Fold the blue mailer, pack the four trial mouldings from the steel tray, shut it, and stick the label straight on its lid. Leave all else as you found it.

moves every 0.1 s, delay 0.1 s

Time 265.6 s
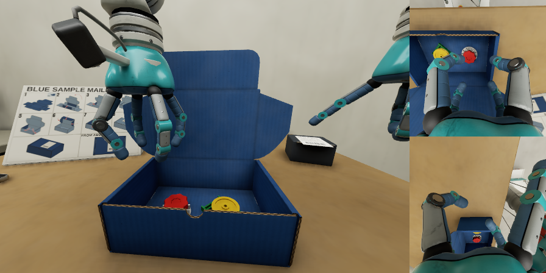C515 R567512297500600500424500435046t500470611i597500608m500529611r403500608e631456263 L478517300500600500425500434066t500536623i538500623m500458623r462500623e412437286 E500514

hold
B491500500
B476500500
B462500499
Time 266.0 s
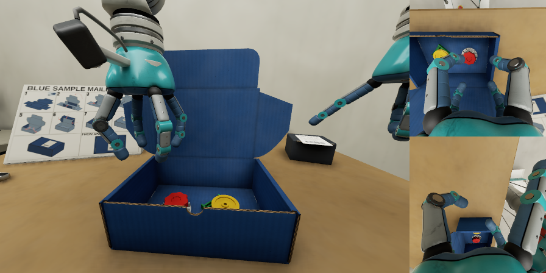C515 R567512297500600499424499435046t500470611i597500608m500529611r403500608e631456262 L478518300500600499425499433066t500536623i538500623m500458623r462500623e413436285 E500514

B455500498
B456500498
B464500497
B479500497
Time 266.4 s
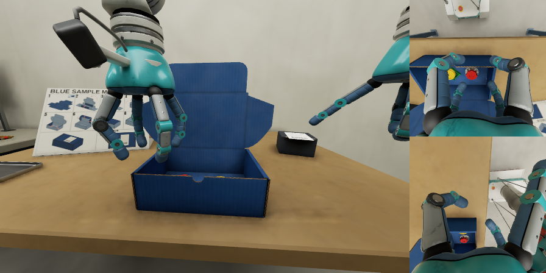C514 R567512297500600500424500435046t500470611i597500608m500529611r403500608e631456265 L478517300500600500425500433066t500536623i538500623m500458623r462500623e413437288 E500514

L500499501
hold
hold
hold
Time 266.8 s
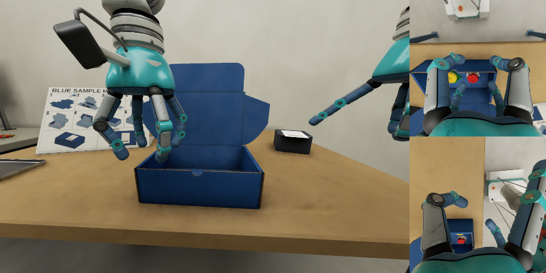C515 R567512297500600500424500435046t500470611i597500608m500529611r403500608e631456263 L478517300500600500425500434066t500536623i538500623m500458623r462500623e413437286 E500514

hold
hold
hold
hold
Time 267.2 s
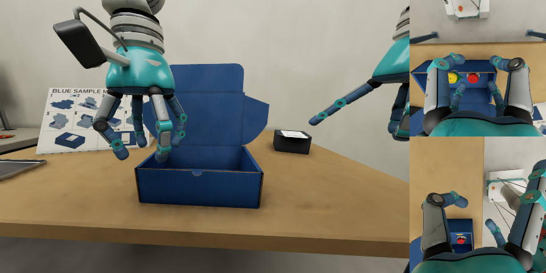C515 R567512297500600500424500435046t500470611i597500608m500529611r403500608e631456263 L478517300500600500425500433066t500536623i538500623m500458623r462500623e413437286 E500514

B500500500
R500496499e501505502 L500496499e495510505
R500488499e502509504 L500488499e488521511
R500481499e502508505 L500481499e487523512
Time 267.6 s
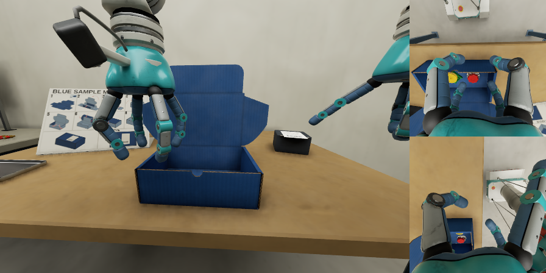C515 R567511297500600500424500435046t500470611i597500608m500529611r403500608e632460264 L478517300500600500425500434066t500536623i538500623m500458623r462500623e410443289 E500514

R500478499e501506505 L500478500e490520510
R500481499e499505505 L500480499e493519509
R500488500e499509505 L500487499e495521507
Re499511504 L500496500e497521505
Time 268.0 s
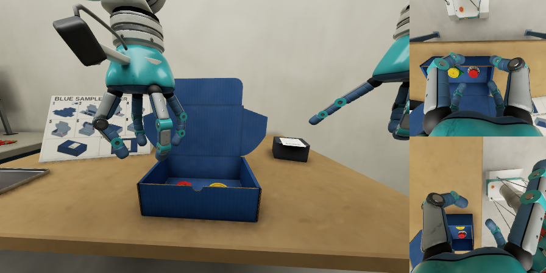C515 R568512298500600500424500435046t500470611i597500608m500529611r403500608e632471266 L478517300500600500425500434066t500536623i538500623m500458623r462500623e407459292 E500514

Le501514503
hold
hold
hold
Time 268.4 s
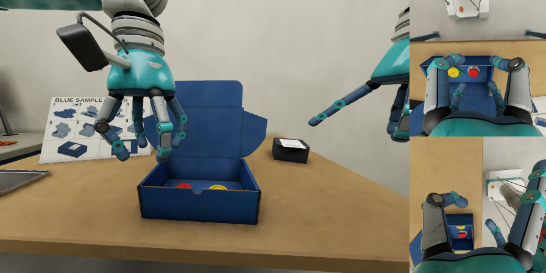C515 R568512298500600500424500435046t500470611i597500608m500529611r403500608e632472267 L478518300500600500425500434066t500536623i538500623m500458623r462500623e407463293 E500514

Rt500499502i499500501m500502502r501500501
Rt500491508i494500505m500510508r506500505
Rt500478513i486500510m500525513r514500510
Rt500468511i480500513m500537511r520500513
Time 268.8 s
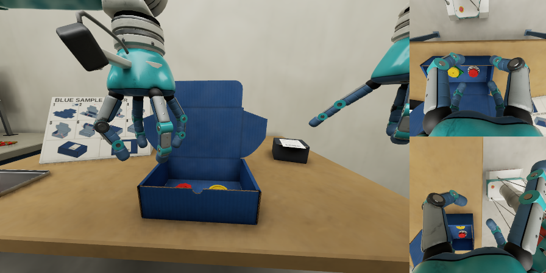C515 R568512298500600500424500435075t500456621i589500615m500545622r411500614e632472267 L478518300500600500425500434066t500536623i538500623m500458623r462500623e407463293 E500514

Rt500469505i481500511m500533505r519500511
Rt500478500m500521500
Rt500488498m500509498
Rt500495499
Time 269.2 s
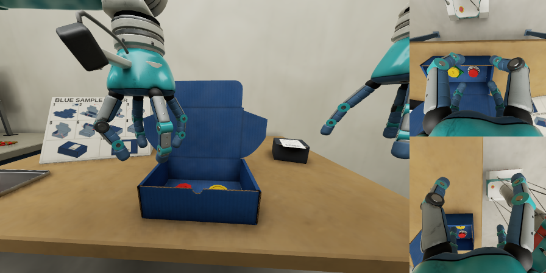C515 R568512298500600500424500435126t500429624i574500623m500572624r426500623e632472267 L478518300500600500425500434066t500536623i538500623m500458623r462500623e407462293 E500514

hold
R495496501501500500500t500509500i492500500m500493500r508500500 L499499500500503500500t500492500i492500500m500507500r508500500
R487490507502500501500t500512500i488500500m500488500r512500500 L498502504501508500500t500488500i487500500m500512500r513500500
R480486511503500502500t500511500i489500500m500489500r511500500 L496504507501513500500m500512500
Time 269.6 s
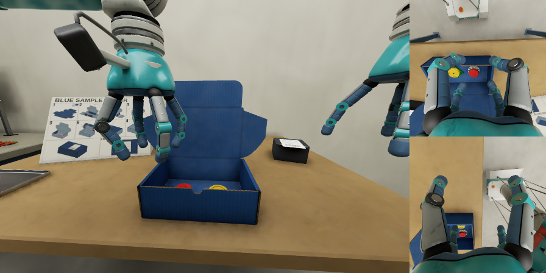C515 R565510299499600501424500435118t500435624i566500624m500566624r434500624e630472269 L478518301500600500422500438055t500530623i533500624m500462623r467500624e406463293 E500514

R477485513504500502500t500508499i490500499m500490499r511500499 L496505507501515501500i494500500m500512500r506500500
R477484513504500501500t500506500i490500500m500490500r511500500 L497504507501515501500t500497499i495500498m500504499r505500498
R477484512504501501500t500505500i489500500m500489500r511500500 L497504507501515501500t500491497i486500495m500512497r514500495
R477484512504500502500t500505500i489500500m500488500r512500500e483492515 L496504507501515501500t500499500i499500500m500502500r501500500
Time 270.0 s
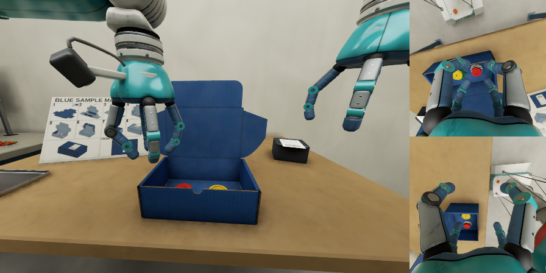C515 R555504305497600507424502435096t500444623i554500623m500554623r447500623e622471277 L476521304499600502410500457037t500523622i523500622m500473622r477500622e406465293 E500514

R477484512504500502500t500506500i489500500m500489500r512500500e484485512 L496504507501515501500t500496498i494500498m500507498r506500498
R477484512505500502500t500507500i489500500m500489500r512500500e483483511 L496504507501515501500t500505501i506500502m500499501r494500502
R477484512505500502500t500508500i488500500m500488500r512500500 L496505507501515501500t500504501
R478484512504500502500t500509500i488500500m500488500r512500500 L496505507501515501500m500498502
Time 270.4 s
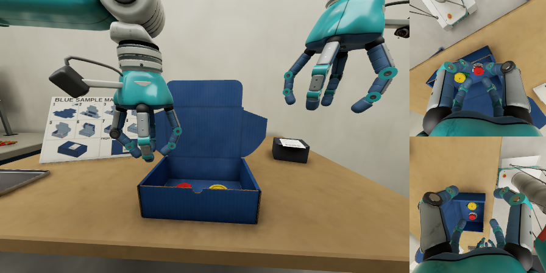C515 R545497311494599513424504435076t500452623i541500624m500541623r460500623e615464282 L475523308498600503402499478034t500523622i523500622m500476622r477500622e405467293 E500514

R478484513504501502500t500509500i488500500m500488500r512500500 L497504507501515501500i502500501m500499501
R477484513504501502500t500511500i487500500m500488500r511500500 L497504507501514501500
R477485512504500501500t500512500i494500500m500494500r506500500 L496504507501514500500
R478485512504500501500t500512500i494500500m500494500r505500500 L496504507501515500500
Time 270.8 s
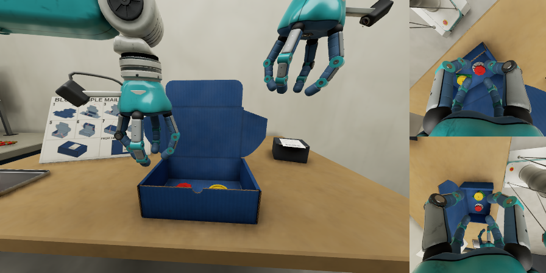C515 R535491317492598518423506436051t500464623i528500624m500528624r472500623e606461287 L473525311498600505400498500037t500525623i525500623m500475623r475500623e404469293 E500514

R478484512504500502500t500506500i495500499m500495499r505500499 L496504507501515501500
R478484512504500502500t500512496i479500492m500479492r520500492 L496504507501515501500
R477484512504500502500t500505500i499500500m500499500r501500500 L497504507501515501500
R477484512505501502500t500511496i488500495m500488495r512500495 L496504507501515501500
